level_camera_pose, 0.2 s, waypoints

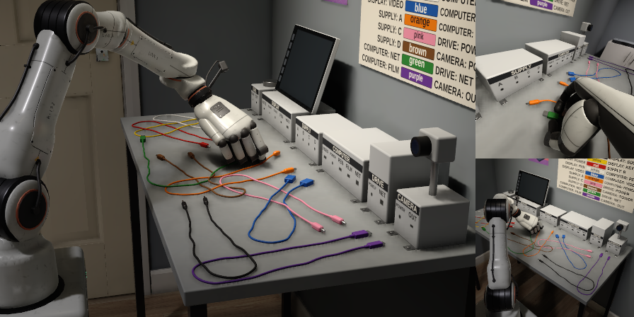R 31 529 1617, 34 91 25, 59 1 -81, 10, tips 25 44 154, 25 89 156, 9 62 105, -14 57 94, -30 56 84. Base. Camera 1327, 0 31 95, 100 1 0
R508632654534591525559501419010t500500500i500500500m500500500r500500500l500500500 B500500500

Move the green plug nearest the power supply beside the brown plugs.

R507633654533591525559501419010t499501501i499499501l500500499
